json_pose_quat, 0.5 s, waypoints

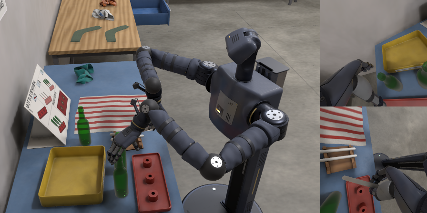R 407 -169 191, 46 29 -84, -78 -33 -54, 9, tips 15 42 124, 23 66 125, 6 64 125, -10 43 56, -22 42 51. L 611 -3 252, 0 0 -100, -100 0 0, 96, tips 15 12 123, 21 -106 124, 4 -106 125, -13 -107 122, -28 -104 102. Base. Camera 950 889 1163, -40 -71 -58, -88 47 2
{"right": {"position": [0.407, -0.169, 0.191], "rotation": [0.257, -0.806, 0.520, -0.118], "gripper": 0.009, "thumb": [0.015, 0.042, 0.124], "index": [0.023, 0.066, 0.125], "middle": [0.006, 0.064, 0.125], "ring": [-0.010, 0.043, 0.056], "little": [-0.022, 0.042, 0.051]}, "left": {"position": [0.611, -0.003, 0.252], "rotation": [0.000, 0.708, -0.707, -0.001], "gripper": 0.096, "thumb": [0.015, 0.012, 0.123], "index": [0.021, -0.106, 0.124], "middle": [0.004, -0.106, 0.125], "ring": [-0.013, -0.107, 0.122], "little": [-0.028, -0.104, 0.102]}, "base": [0.000, 0.000, 0.000]}

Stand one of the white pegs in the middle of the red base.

{"right": {"position": [0.419, -0.107, 0.212], "rotation": [0.359, -0.627, 0.691, 0.000], "gripper": 0.000, "thumb": [0.016, 0.053, 0.119], "index": [0.023, 0.060, 0.123], "middle": [0.006, 0.059, 0.123], "ring": [-0.011, 0.043, 0.056]}}
